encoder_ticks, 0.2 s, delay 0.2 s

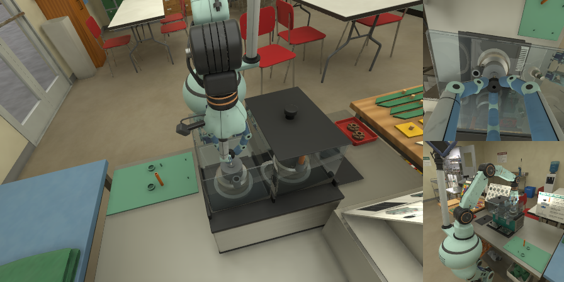R joints 8 26 81 1 65 -165, 539 -74 1038, 0 0 -100, -92 39 0, 21, tips 0 -18 146, 17 10 146, -15 9 146. Torso joints 269. Base. Camera 868 -132 1418, -71 5 -70, 21 97 -15
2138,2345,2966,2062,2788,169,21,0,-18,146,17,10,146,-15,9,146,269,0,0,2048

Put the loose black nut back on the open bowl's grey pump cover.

2139,2350,2973,2063,2777,162,6,0,-7,140,1,0,138,1,0,137,269,0,0,2048
